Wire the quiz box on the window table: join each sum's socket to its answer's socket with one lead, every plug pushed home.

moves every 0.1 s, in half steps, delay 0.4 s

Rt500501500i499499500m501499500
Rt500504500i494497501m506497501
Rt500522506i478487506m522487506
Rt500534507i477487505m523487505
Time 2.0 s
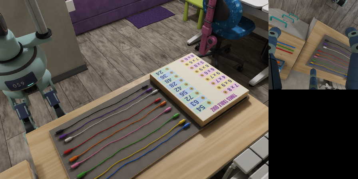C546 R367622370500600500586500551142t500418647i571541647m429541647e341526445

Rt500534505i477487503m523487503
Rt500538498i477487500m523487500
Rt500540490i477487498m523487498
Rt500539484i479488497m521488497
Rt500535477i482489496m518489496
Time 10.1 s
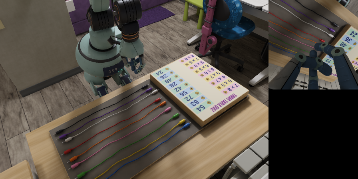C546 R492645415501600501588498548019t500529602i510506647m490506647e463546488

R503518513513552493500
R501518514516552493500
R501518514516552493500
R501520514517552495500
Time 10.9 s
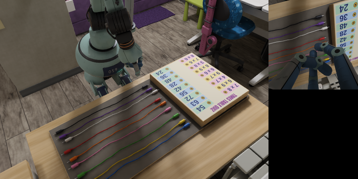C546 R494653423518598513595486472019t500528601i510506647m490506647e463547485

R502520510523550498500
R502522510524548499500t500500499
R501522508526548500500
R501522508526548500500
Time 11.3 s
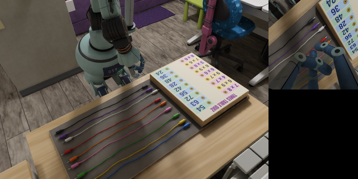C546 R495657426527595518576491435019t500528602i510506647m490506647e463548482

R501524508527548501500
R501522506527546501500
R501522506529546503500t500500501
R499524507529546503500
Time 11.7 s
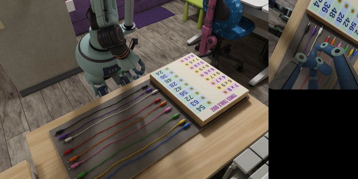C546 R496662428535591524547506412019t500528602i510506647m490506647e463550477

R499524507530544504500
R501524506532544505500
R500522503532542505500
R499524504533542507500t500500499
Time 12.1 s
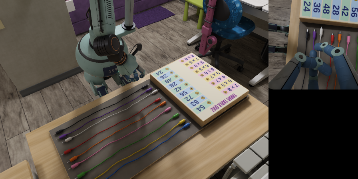C546 R496667429543586529513526404019t500529602i510506647m490506647e463552471

R500524503535542508500
R502524504536542506500
R500524503536540506500
R499526504536538509500
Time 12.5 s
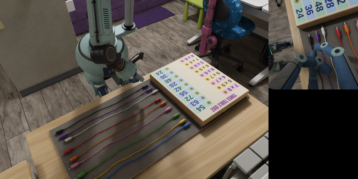C546 R496672431550580534481548415019t500528602i510506647m490506647e463556464

R499534504534534509500t500500501
R502542504531528507500
R502540504517516504500
R500532503504506501500
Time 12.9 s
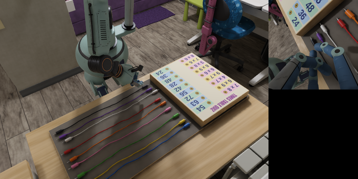C546 R497677431557573538455567441019t500528601i510506647m490506647e463561456

R500518503
Rt500500499
hold
hold
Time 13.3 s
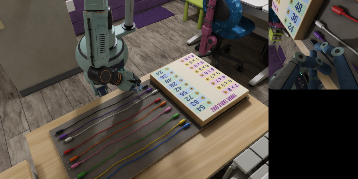C546 R497685432561568541443573462019t500528603i510506647m490506647e462567449

R500502503
R501504506
R502506507t500500501
R504508508500502500500
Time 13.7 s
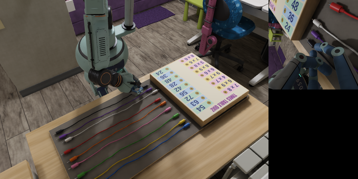C546 R497686433561568541443573462019t500528602i510506647m490506647e462568448

R505508507
R505508507
R504508508
R502508510t500500499
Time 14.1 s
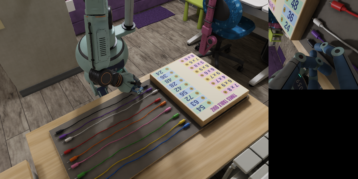C546 R498688434561568540443573462019t500529602i510506647m490506647e463568448

R502508507
R502508507
R502508507
R502508507
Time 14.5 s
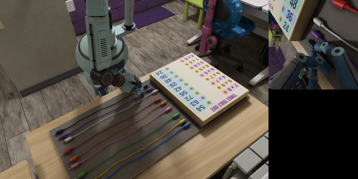C546 R498690436561568540443573463019t500528602i510506647m490506647e463569448

R501510506t500500501
R501510506
R501508508
R501508508
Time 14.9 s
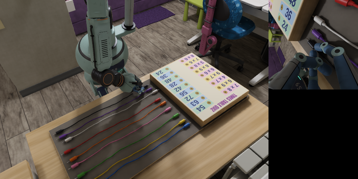C546 R499691437561568540443573463019t500529602i510506647m490506647e464569447

R502508507
R502510507t500500499
R501500498i499504501m498503502
Ri499508502m497506503
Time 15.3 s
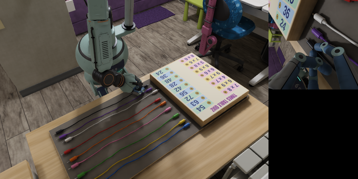C546 R499693439561568540443573463018t500528603i510505646m490505646e464570446

Ri498510502m496508503
Ri499510501m497509502
R500502500t500500501m497509502
hold
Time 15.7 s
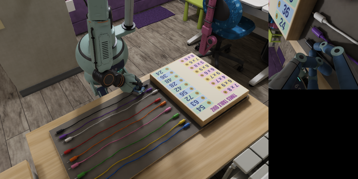C546 R499693439561568540443573463018t500529602i510505646m490505647e464570446

R498504499
R498508499
hold
R498508499t500500499i501500501m501500500
hold
Ri502501502
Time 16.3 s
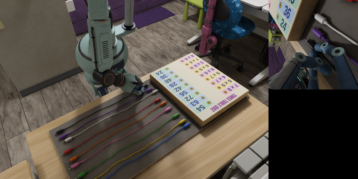C546 R499693439562568540443573463019t500528603i510506646m489506647e464570446

Ri502504502m502505501
Ri487495491m516495490
Rt500500501i485494490m517494489
Rm514494491
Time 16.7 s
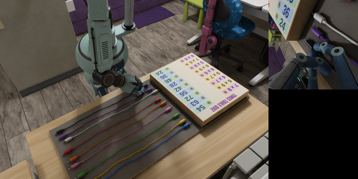C546 R499694439561568540443573463017t500529602i510503646m490503646e464571446

Ri487498493m512498493
R500500500
Ri487500494
Rt500500499
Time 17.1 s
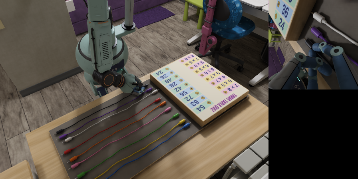C546 R499694439561568540443573463014t500529602i509500644m493500644e464571445

hold
hold
hold
R503478503
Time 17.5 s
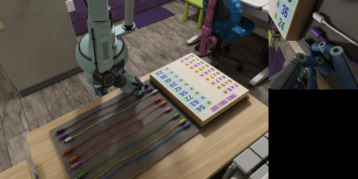C546 R499694439561568540443573463014t500528603i508500644m492500644e464571445

R506452505497500503500
R514434509489500517500
R520428514480500530500
R525434517474500541500
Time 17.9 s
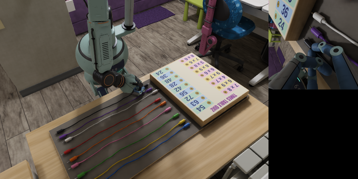C546 R499692439561568540443573463014t500529602i508500644m492500644e464570447

R526446519472500544500
R526460516475500537500
R523472513480500528500
R520480514485500524500
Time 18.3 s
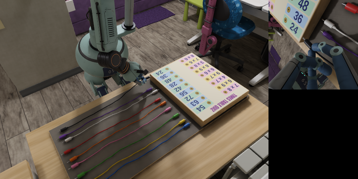C546 R503678441545584530430554454014t500528602i508500644m492500644e466553470

R521480515487500523500
R521484512486500520500
R518488512489500517500
R517492511490500515500
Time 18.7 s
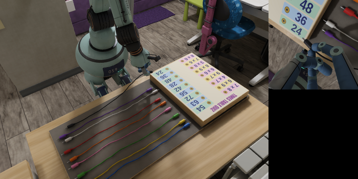C546 R507672444523596515420528447014t500529602i508500644m492500644e465547486

R517494511490500515500
R517492511490500515500
R516492513489500517500
R520494516488500521500
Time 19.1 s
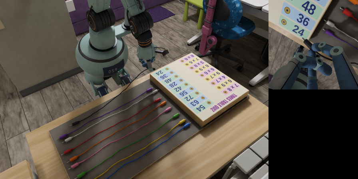C546 R511669447510599506417511445014t500529602i508500644m492500644e465546490

R525496517487500523500
R526498519484500523500
R528498520483500525500
R537500527479500535500
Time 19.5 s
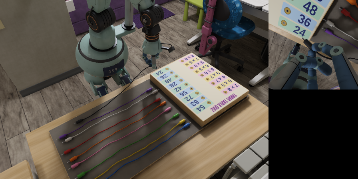C546 R514668449496600497417495445014t500528602i508500644m492500644e466546490

R548502533473500543500
R553506536469500547500
R552508537468500549500
R551510536471500546500
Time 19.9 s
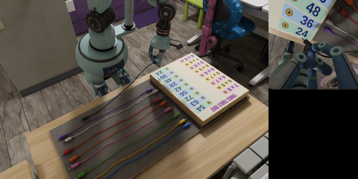C546 R520667453475595484421470447014t500529602i508500644m492500644e476549488

R549514535473500540500
R534520525484500526500
R516524513494500511500
R502516504
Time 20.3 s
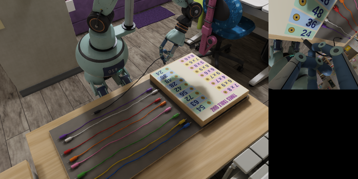C546 R531667460445575463438434458014t500528602i508500644m492500644e502562489

hold
hold
hold
hold
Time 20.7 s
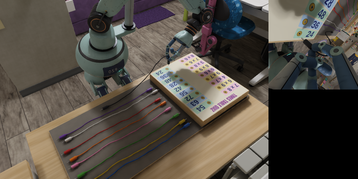C546 R535671464437565457446424464014t500529602i508500644m492500644e513570491

R501508498496500505500
R503518497492502506500
R498520496493502505500
R491516498
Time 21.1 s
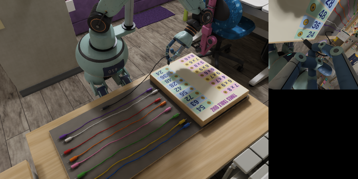C546 R535671464437565458446424464014t500529602i508500644m492500644e513570491

R493512499
R497510500
R500506500
hold
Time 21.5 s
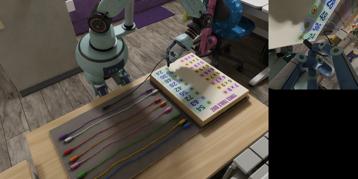C546 R535674463434561456449421468014t500528602i508500644m492500644e517574491

hold
hold
hold
R502508501
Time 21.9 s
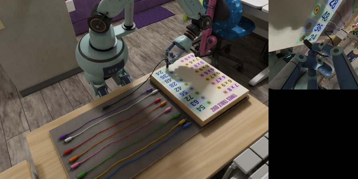C546 R534676463434561456449421468014t500529602i508500644m492501644e517574491

R502514501
R503518503
R503520503
R503518503
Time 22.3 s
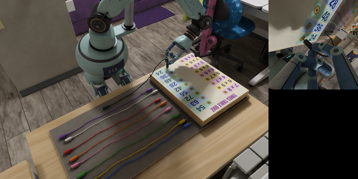C546 R535676463434561456449421468014t500528602i508501644m492501644e517575491

R502516501
R502514501i487493493m513492492
R502506501t500500501
R498494499
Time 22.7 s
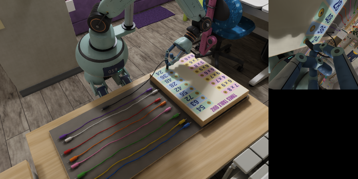C546 R535679464434560456449420468016t500529602i508505645m492506645e519577491

R494484495
R495486496i488496493m513496492
hold
hold
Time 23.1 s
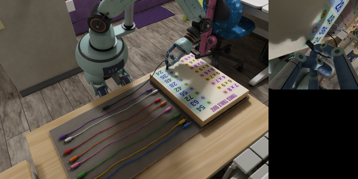C546 R535679464434561456449420468015t500529602i507503645m492504645e519577491

hold
hold
Rt500500499i508505502m492504502
Ri512507503m487507503
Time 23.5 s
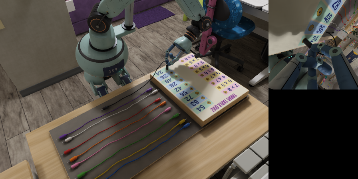C546 R535678463434561456449421468012t500529603i506499644m493500643e518575491

Ri514507503m486506503
Rt500500501i504503502m496503502
Ri496500501m505500501
Ri493499500m507499500
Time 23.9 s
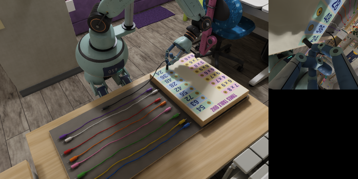C546 R535677463434561456449421468019t500529602i511503645m488503644e518575491

Rm506499500
Ri497500500
hold
hold
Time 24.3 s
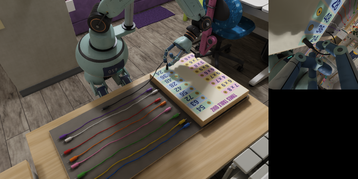C546 R535677463434561456449421468023t500529603i513506647m486506646e518575491

hold
hold
R512482507
R520462511501500498500
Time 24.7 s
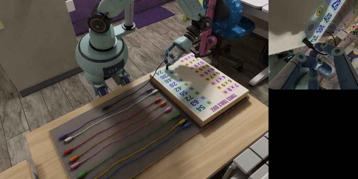C546 R535677463434561456449421468019t500529603i510506647m489506646e518575491

R504444498508500491500
R485436477514500480500
R466450462524500468500t500500499
R457474455528500459500
R454486449532500454500
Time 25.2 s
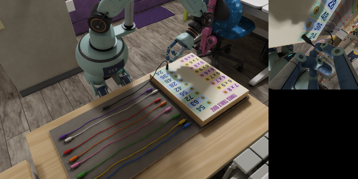C546 R537670464436564457446423466019t500529603i510506647m489506646e514571491

R454490449533500452500
R452492451533500452500
R451496450532500454500t500500501
R449502448531500453500
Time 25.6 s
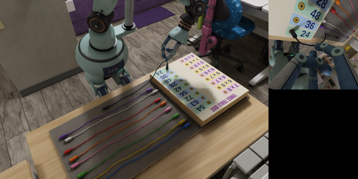C546 R528664454462589476426455451019t500529602i510506647m490506646e490555487

R451506450531500453500
R451514450531500453500
R455522451531498453500
R460532454531498453500t500500499
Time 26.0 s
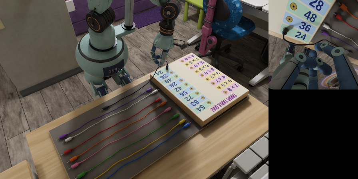C546 R519664445492600496417491445019t500529602i510506647m490506646e470547488

R462542458531498453500
R467550465531500453500
R470556470531500453500
R476562475523500462500
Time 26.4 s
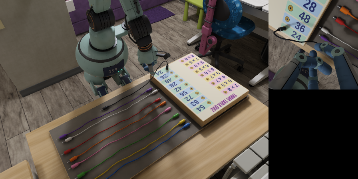C546 R510668436527594520422534448019t500529603i510506647m490506646e467549480

R482566480516500471500t500500501
R488554490510500485500
R492538494
R497518497
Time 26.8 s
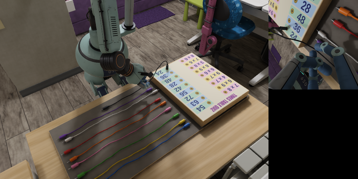C546 R504680429556574538439568459019t500529602i510506647m490506646e466563455

hold
Rt500500499
hold
R502502504
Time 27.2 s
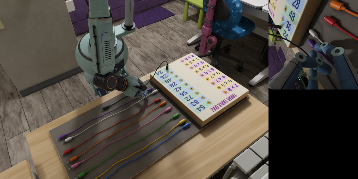C546 R503688428561568542444574462019t500529603i510506647m490506646e465571445

R508512519497500500500
R513522534497502500500
R510520526t500500501
R504516508
R500514500
